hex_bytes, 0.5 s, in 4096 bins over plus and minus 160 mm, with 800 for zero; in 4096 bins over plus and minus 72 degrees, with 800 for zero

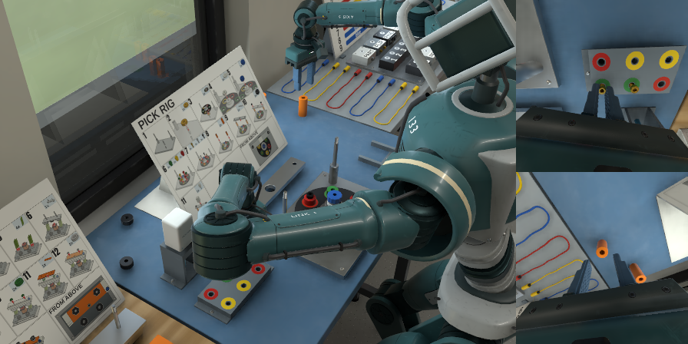R 123 871 1475, 0 100 1, -75 0 -66, 40. L -46 938 878, 0 100 0, -75 0 -66, 13. Base. Camera 1780, -1 63 78, 100 1 0

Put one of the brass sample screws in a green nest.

800800800800800800A1E7947145D8800800800FFF800800800
